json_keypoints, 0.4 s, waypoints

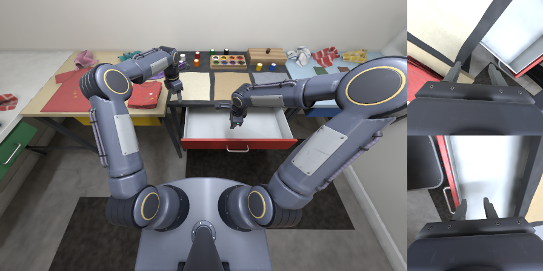R 440 -147 852, 17 0 -99, 99 0 17, 39. L 602 150 880, 0 0 -100, -84 -55 0, 65. Base. Head 0 60. Camera 26 0 1427, 51 0 -86, 0 -100 0
{"right": {"points": [420.2, -146.6, 970.2, 411.0, -146.9, 847.0, 469.1, -147.0, 856.7]}, "left": {"points": [601.6, 150.2, 1000.3, 566.0, 127.2, 880.2, 637.5, 173.7, 880.4]}, "base": [0.0, 0.0, 0.000], "head": [0.001, 1.048]}

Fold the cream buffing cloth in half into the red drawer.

{"right": {"points": [508.8, -116.9, 978.1, 490.6, -117.3, 855.7, 550.1, -117.3, 861.5]}, "left": {"points": [617.4, 133.1, 994.9, 580.8, 120.7, 874.8, 654.5, 145.8, 874.9]}, "base": [-0.1, 0.0, 0.000]}
